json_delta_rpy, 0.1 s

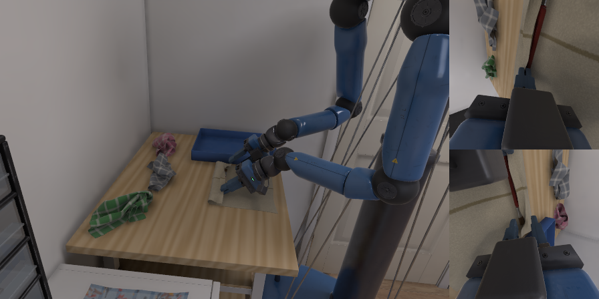R 403 -134 56, 74 -7 -67, 67 -7 74, 30. L 439 -8 25, 79 -8 -60, -60 6 -80, 2. Base. Camera 480 828 583, -3 -90 -44, -100 0 6

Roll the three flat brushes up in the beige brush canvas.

{"right": {"position": {"x": 0.9, "y": 0.3, "z": 0.5}, "rotation": {"roll": -0.1, "pitch": 0.8, "yaw": 0.0}}, "left": {"grip": 0.00}}
